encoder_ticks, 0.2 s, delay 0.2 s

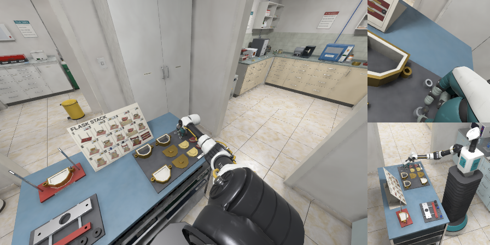R joints 23 43 61 48 -54 -7, 500 -583 896, 2 9 -100, 97 -24 0, 9, tips 15 29 124, 15 64 125, 6 43 74, -10 40 66, -22 39 59. Torso joints 442. Base. Head -51 38. Camera 46 -73 1558, 50 -61 -62, -77 -63 0
2307,2538,2737,2594,1435,1971,9,15,29,124,15,64,125,6,43,74,-10,40,66,-22,39,59,442,0,0,2048,1472,2480

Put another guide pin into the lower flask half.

2307,2538,2737,2591,1437,1972,3,15,33,124,15,60,125,6,43,74,-10,40,66,-21,39,59,442,0,0,2048,1472,2480
